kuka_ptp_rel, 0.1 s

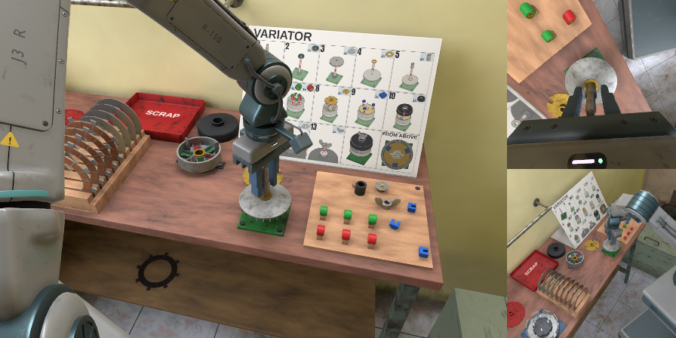R joints -44 47 -44 111 48 43 71, 530 87 80, 0 0 -100, -99 17 0, 32. Torso joints 499. Camera 72 -212 578, 63 44 -64, 56 -83 -2

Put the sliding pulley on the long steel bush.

PTP_REL {A1 -0.54, A2 -0.72, A3 -0.69, A4 0.07, A5 -0.70, A6 0.61, A7 0.54}
